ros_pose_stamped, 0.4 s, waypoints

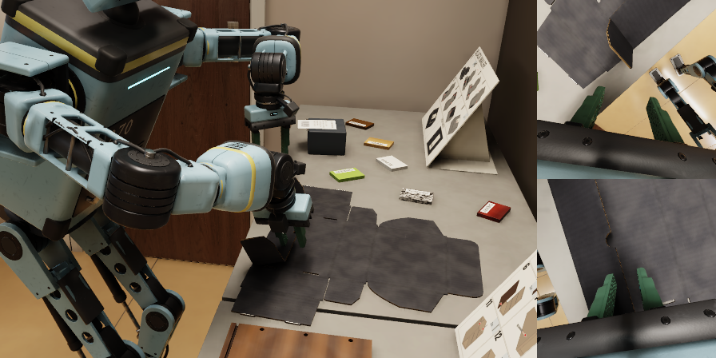R 485 -27 39, 13 38 -92, 99 -2 14, 30. L 364 190 131, 4 1 -100, -76 -65 -4, 60. Base. Camera 762 -1033 669, -28 86 -43, 95 32 1
right_pose: {position: {x: 0.4849, y: -0.0269, z: 0.0385}, orientation: {x: -0.689, y: -0.695, z: -0.186, w: 0.089}}
right_gripper: {position: 0.0303}
left_pose: {position: {x: 0.3636, y: 0.1903, z: 0.1306}, orientation: {x: -0.908, y: 0.418, z: -0.018, w: 0.012}}
left_gripper: {position: 0.0597}
base: {forward: 0.0000, left: 0.0000, turn_left: 0.000}

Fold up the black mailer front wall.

right_pose: {position: {x: 0.4612, y: -0.0282, z: 0.0679}, orientation: {x: -0.683, y: -0.705, z: -0.148, w: 0.120}}
right_gripper: {position: 0.0301}
left_pose: {position: {x: 0.3649, y: 0.1899, z: 0.1296}, orientation: {x: -0.908, y: 0.419, z: -0.015, w: 0.010}}
base: {forward: -0.0005, left: 0.0008, turn_left: 0.001}
